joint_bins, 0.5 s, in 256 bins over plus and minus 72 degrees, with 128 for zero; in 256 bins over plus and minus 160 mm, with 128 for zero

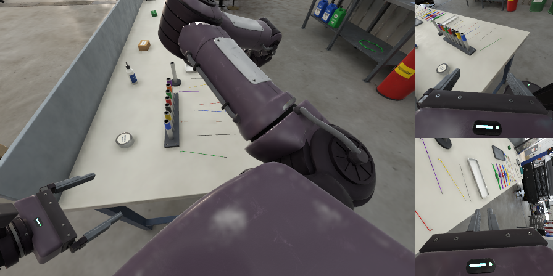R joints 110 3 107 99 51 -39 -49, 524 -639 174, 75 -40 -53, 27 -54 80, 16. L joints 24 58 -18 138 -65 8 -127, 358 44 168, 12 -82 -56, -97 1 -23, 110. Torso joints 708. Camera 107 -52 550, 42 -42 -80, -71 -71 0

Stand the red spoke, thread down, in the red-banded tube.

113 136 128 103 117 124 114 36 128 128 128 128 128 128 128 255 128
